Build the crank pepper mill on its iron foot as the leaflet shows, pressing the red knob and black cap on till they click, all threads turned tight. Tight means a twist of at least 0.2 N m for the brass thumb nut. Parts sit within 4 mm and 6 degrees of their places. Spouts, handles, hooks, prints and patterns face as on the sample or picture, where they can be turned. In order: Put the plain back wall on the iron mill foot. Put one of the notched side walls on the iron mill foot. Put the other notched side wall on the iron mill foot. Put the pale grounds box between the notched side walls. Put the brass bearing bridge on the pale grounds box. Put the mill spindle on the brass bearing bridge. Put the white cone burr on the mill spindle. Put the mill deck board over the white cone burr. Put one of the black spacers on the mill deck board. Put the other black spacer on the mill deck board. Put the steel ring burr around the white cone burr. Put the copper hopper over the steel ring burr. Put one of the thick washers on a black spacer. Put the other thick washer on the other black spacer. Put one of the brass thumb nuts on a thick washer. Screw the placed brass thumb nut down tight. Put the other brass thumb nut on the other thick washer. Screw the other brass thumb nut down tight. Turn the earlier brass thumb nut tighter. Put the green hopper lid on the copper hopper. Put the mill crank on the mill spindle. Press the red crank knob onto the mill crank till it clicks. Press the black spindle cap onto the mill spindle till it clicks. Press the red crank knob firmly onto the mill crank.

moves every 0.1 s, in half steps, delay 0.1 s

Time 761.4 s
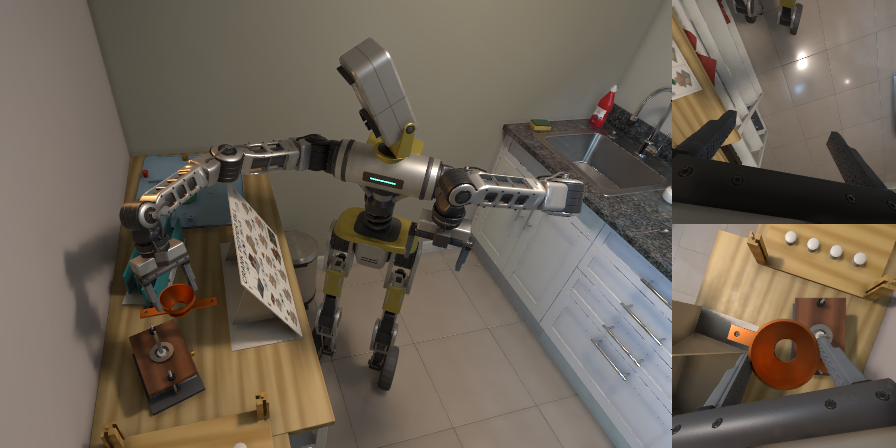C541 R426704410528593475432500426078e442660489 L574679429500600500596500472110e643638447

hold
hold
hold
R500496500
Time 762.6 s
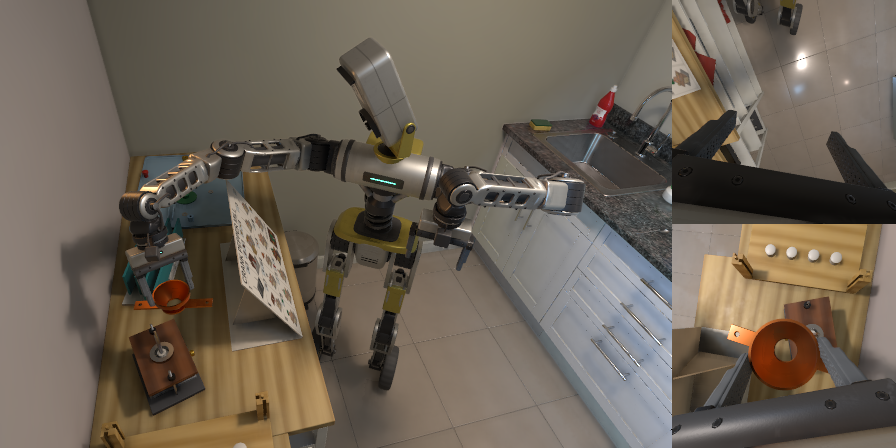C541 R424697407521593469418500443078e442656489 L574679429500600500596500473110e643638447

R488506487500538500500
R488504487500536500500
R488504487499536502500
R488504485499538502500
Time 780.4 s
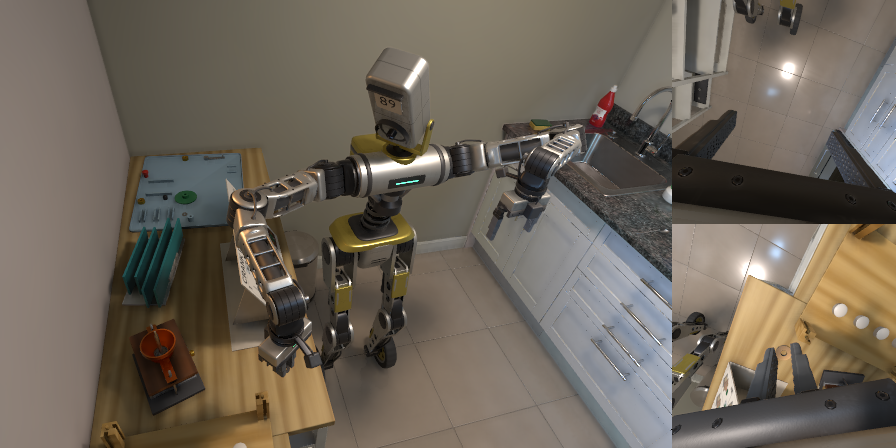C541 R492713374500600500442500418018e464659441 L630679459500600500594500535110e675638513

hold
hold
hold
hold
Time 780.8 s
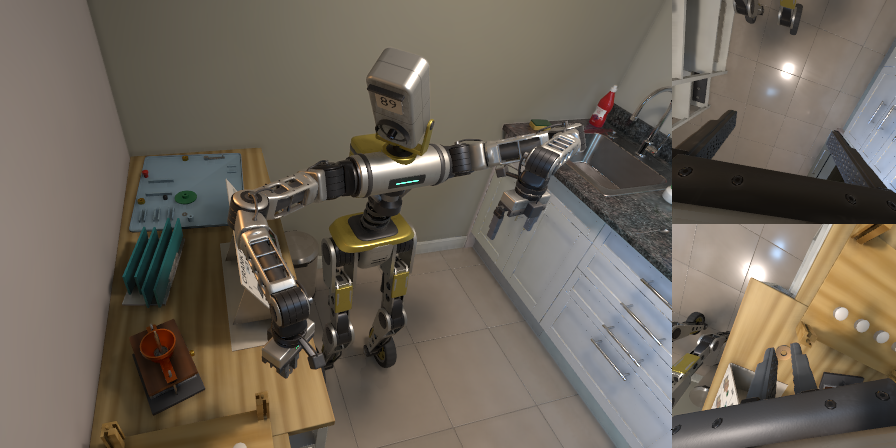C541 R493713374500600500443500418018e464659440 L630679459500600500593500536110e675638515

R488502500500504500500
R472504504500510500500
R448506508500520500500
R426508510500528500500
R411508510500534500500
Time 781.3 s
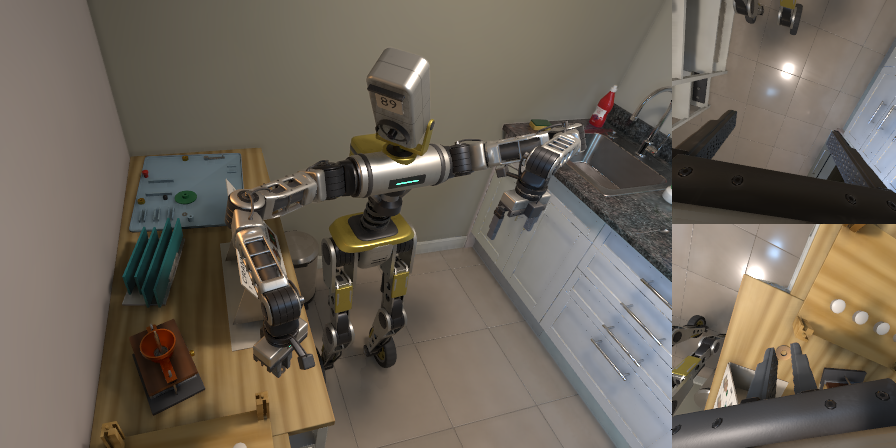C541 R487714375500600500437500423018e462660442 L631679459500600500593500536110e675638515

R405510512500536500500
R402510511500536500500
R403510513500536500500
R405510512500536500500
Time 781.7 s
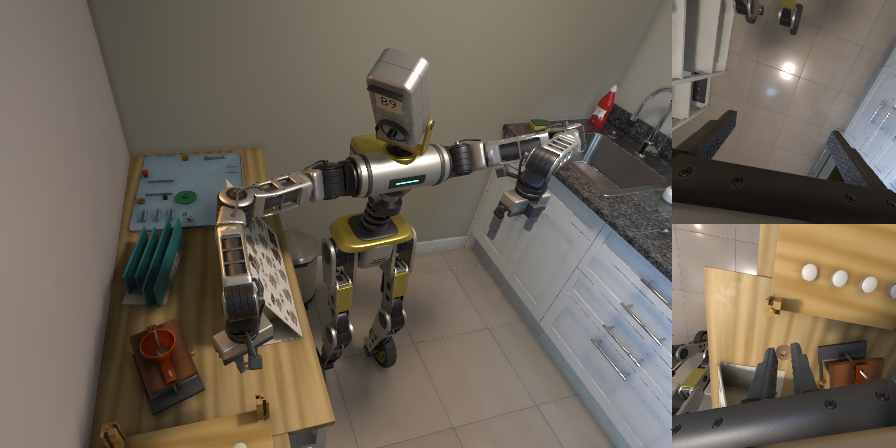C541 R468716377500600500419500441018e455664448 L630679459500600500593500536110e675638515

R405512512501536502500
R405512512501536502500
R402510511498538501500
R402510511498538501500
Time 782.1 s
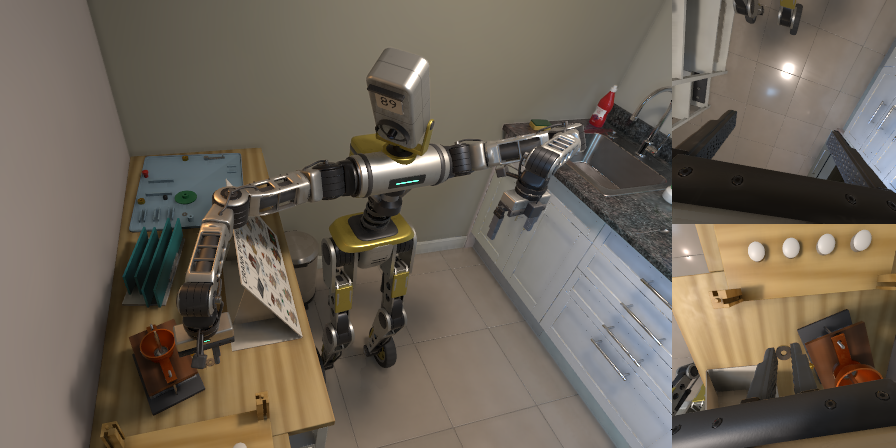C541 R447718380500600501406500465018e452666452 L630679459500600500593500536110e675638515

R407514511500534500500
R426526508501528502500
R448538505501520502500
R472536504498510501500
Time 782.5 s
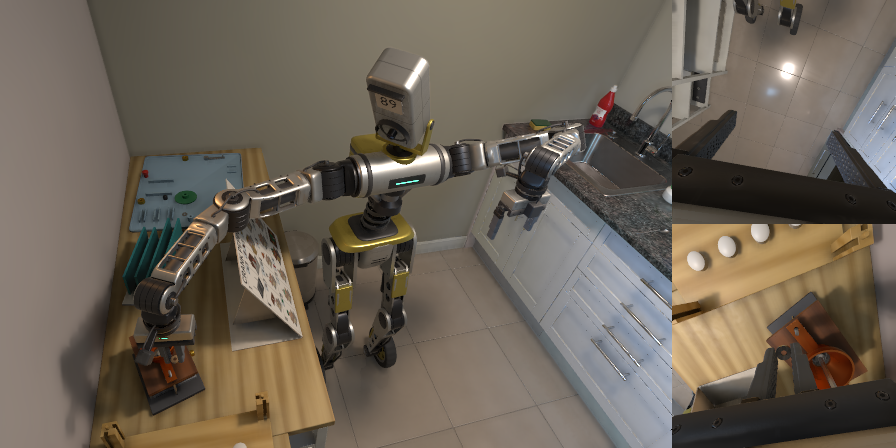C541 R428722382500600500401501490018e453668450 L630679459500600500593500536110e675638515

R491522501
R500510500500500500500
hold
hold
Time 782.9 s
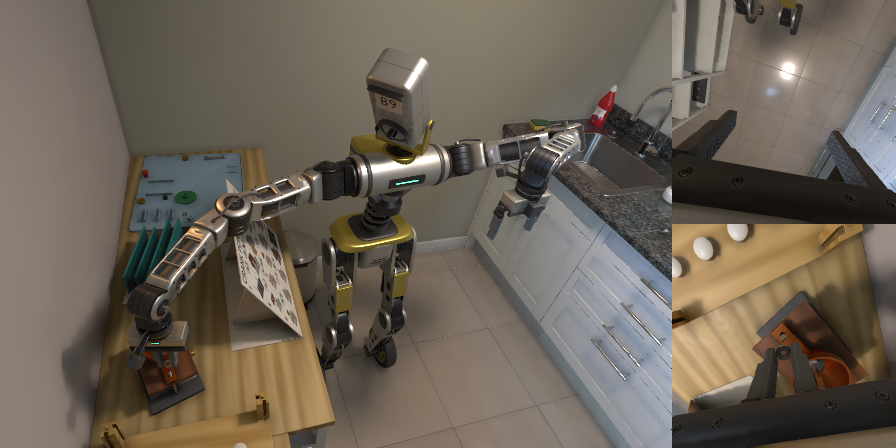C541 R424727383500600500400500494018e453670449 L630679459500600500593500536110e675638515

hold
R501506497
R501512494
R500518493
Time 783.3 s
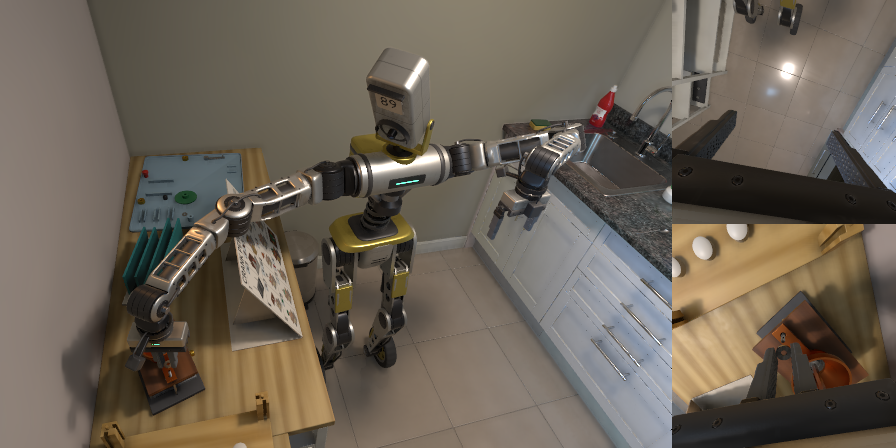C541 R425728383500600500400500494018e454670448 L630679459500600500593500536110e675638515

R499518496
R501516497
R501512497
R499510498
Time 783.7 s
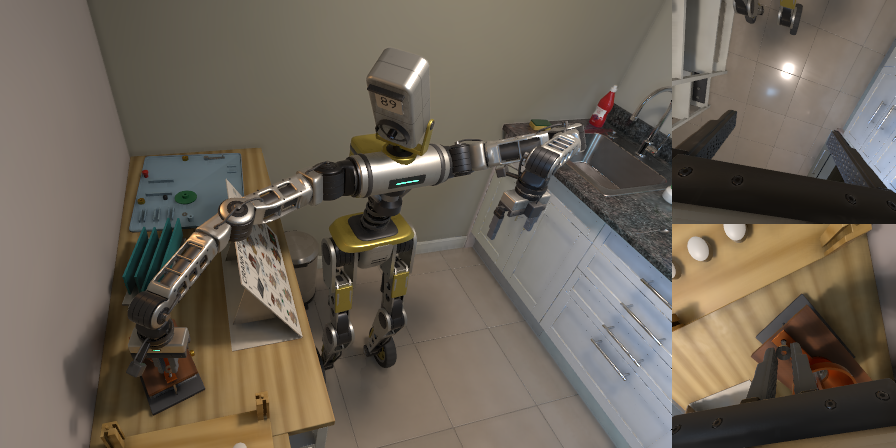C541 R425731382500600500400500494018e455671447 L630679459500600500593500536110e675638515

R500508500
hold
hold
hold
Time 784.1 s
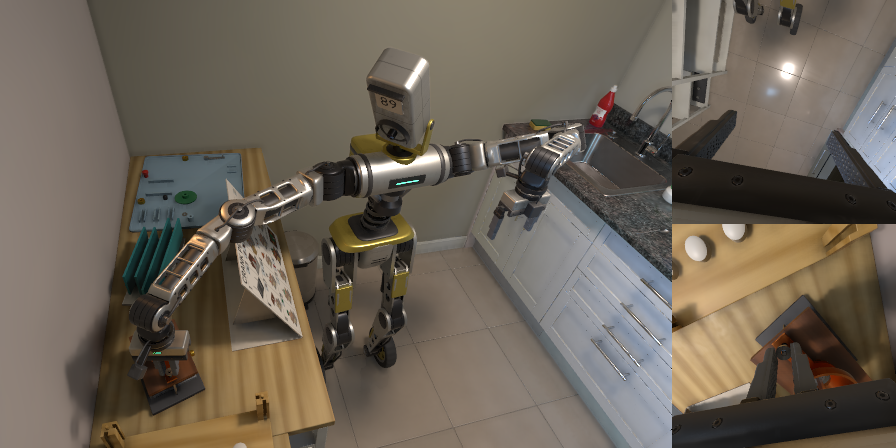C541 R425733381500600500400500494018e456672446 L630679459500600500593500536110e675638515

R500508500
R500516500
R500518500
R500514500
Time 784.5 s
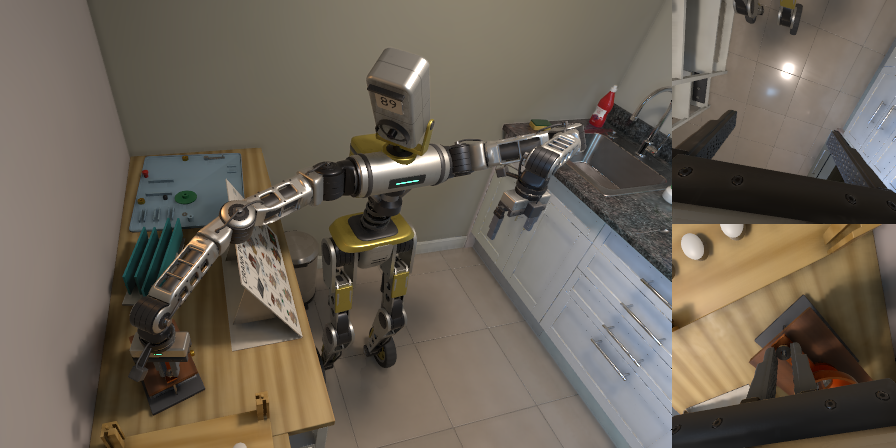C541 R425735381500600500400500494018e456673446 L630679459500600500593500536110e675638515

hold
hold
hold
R500500500500500500511
hold
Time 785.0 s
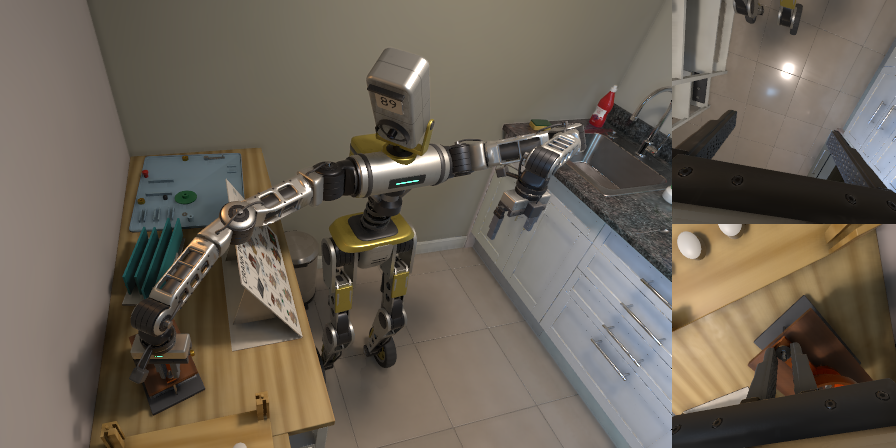C541 R425736381500600500400500494018e456673446 L630679459500600500593500536110e675638515

hold
hold
R500490500
R500472500
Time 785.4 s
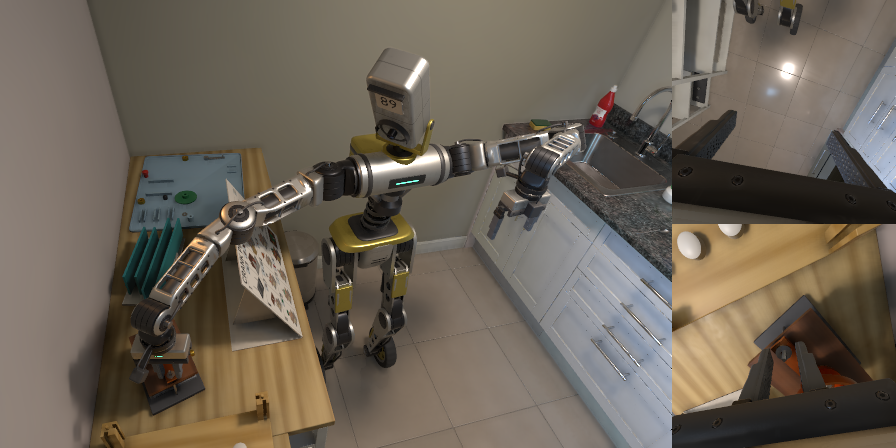C541 R425736381500600500400500494029e456673446 L630679459500600500593500536110e675638515

R508452502e492474513
R523438502
R548440507
R574454511
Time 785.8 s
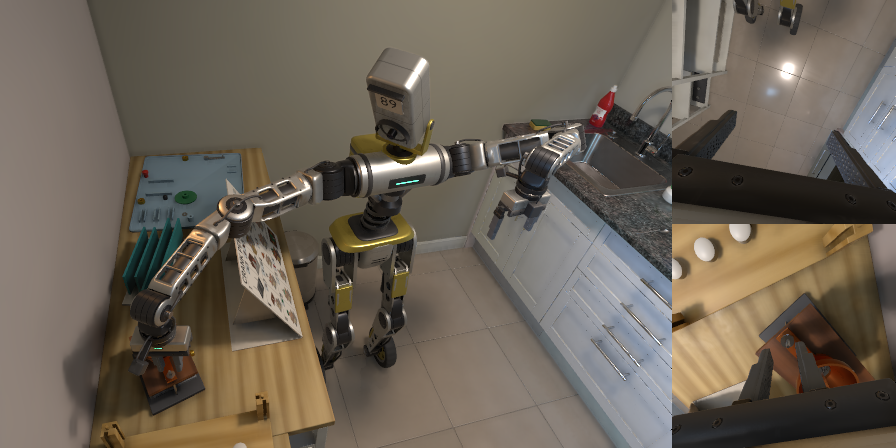C541 R427727382500600500400500494029e454669449 L630679459500600500593500536110e675638515

R591466512
R597472513500500500500
R598474515
R598472515
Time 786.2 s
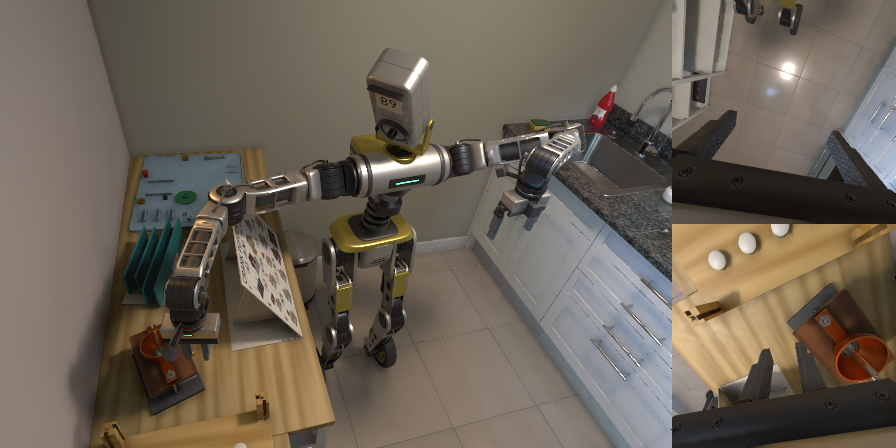C541 R445719384499600500400499494029e448668456 L630679459500600500593500536110e675638515

R587474512
R568480508
R544488505
R520496501
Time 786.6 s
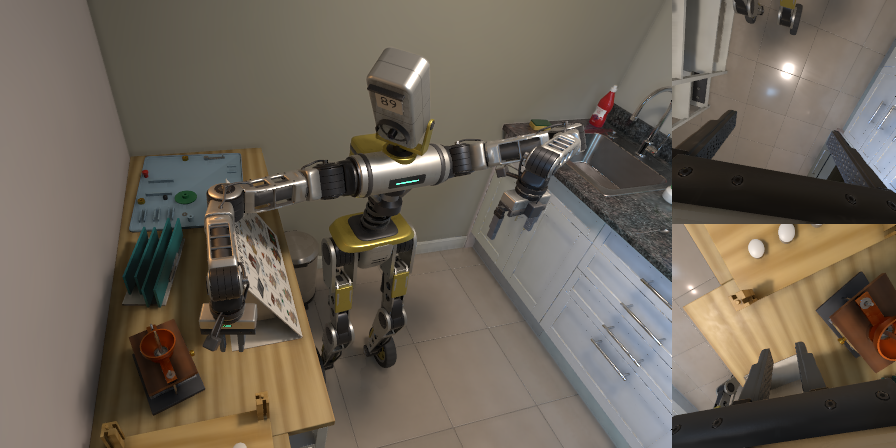C541 R462714387499600500400499494029e448668457 L631679459500600500593500536110e675638515

R506500501
hold
hold
B500500498
B500500493
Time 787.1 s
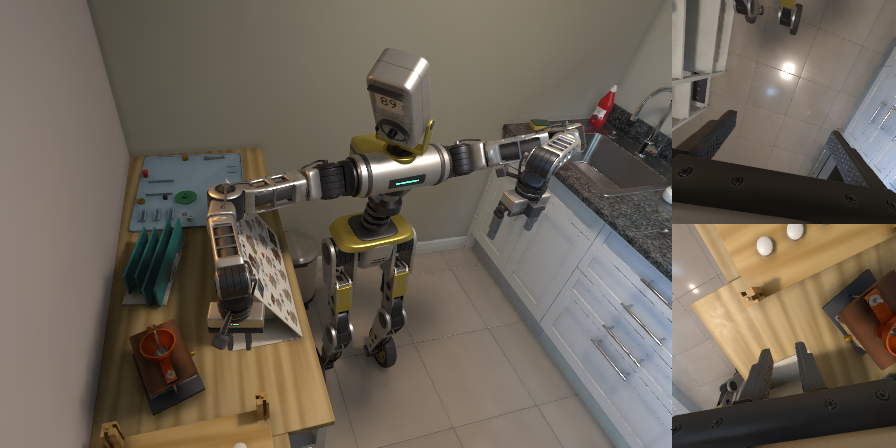C541 R465713387500600500400500494029e448667456 L630679459500600500593500536110e675638515

B500500485
B500500476
R497500499 B500500468
R497500502 L499500498 B500500461
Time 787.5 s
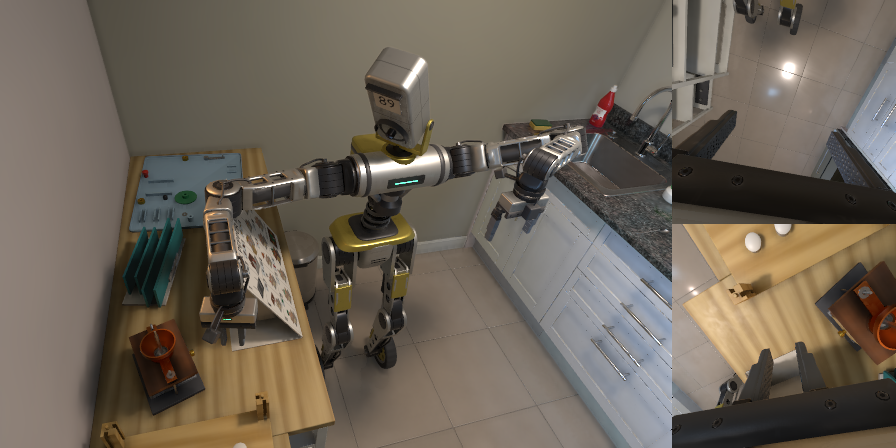C541 R459713391500600500400500498029e445667461 L628679456500600500595500532110e674638510

B500500454
B500500447
B500500440
B500500435
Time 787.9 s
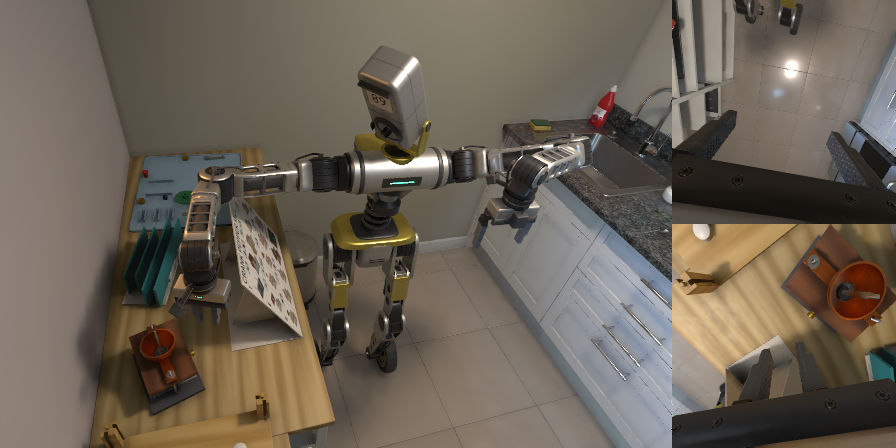C541 R442713405500600500401500512029e437667477 L617679448500600500598500519110e671638494

R497500500 L497500500 B500500430
B500500426
B500500422
B500500419
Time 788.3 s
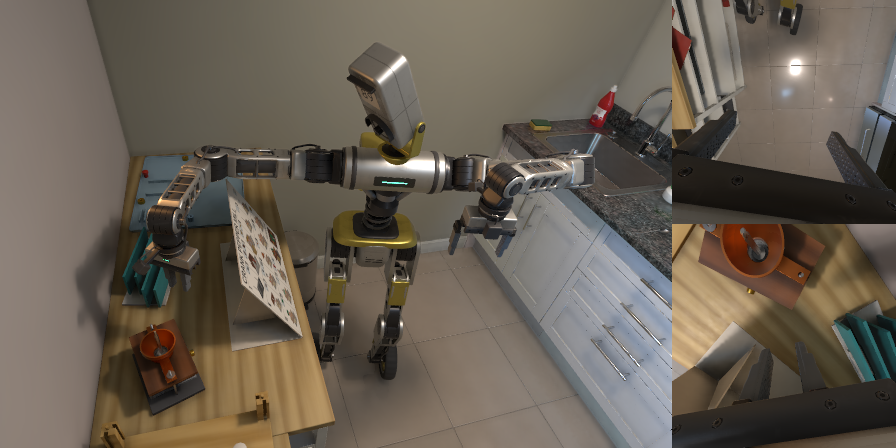C541 R418713432500600500405500532029e429667503 L599679437500600500600500499110e661638472

B500500417
B500500416
B500500415
B500500415
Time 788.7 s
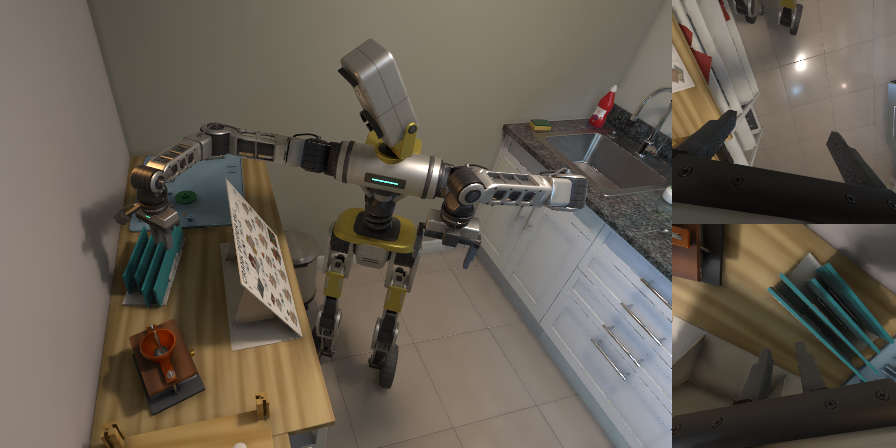C541 R399713469500600500416500554029e426667535 L575679430500600500597500475110e644638448

B500500417
B500500419
R502500500 B500500422
B500500425
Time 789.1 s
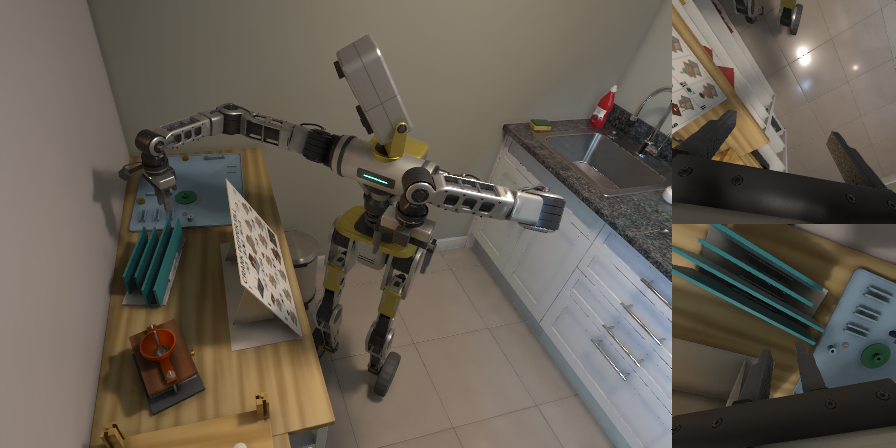C541 R389713509500600500432500573029e432667567 L550679428500600500587500452110e621638429

B500500429
B500500434
B500500440
B500500446
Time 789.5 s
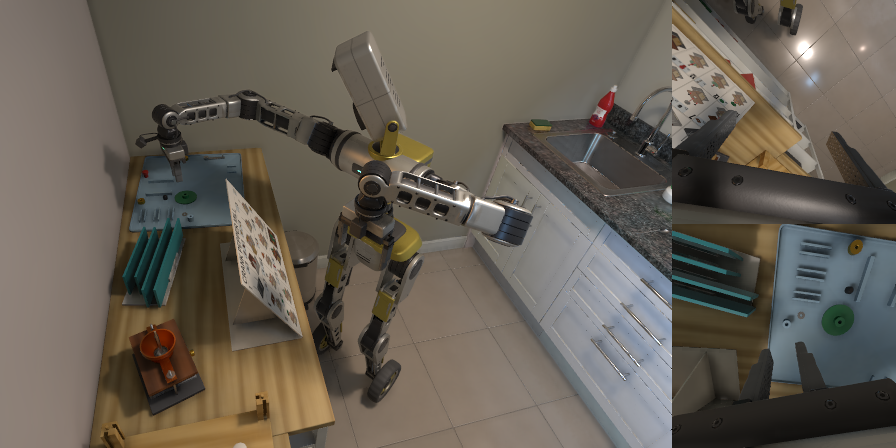C541 R389713546500600500449500586029e443668593 L529679432500600500575500434110e599638418

R500500498 L502500500 B500500453
B500500460
R500500498 B500500467
B500500475
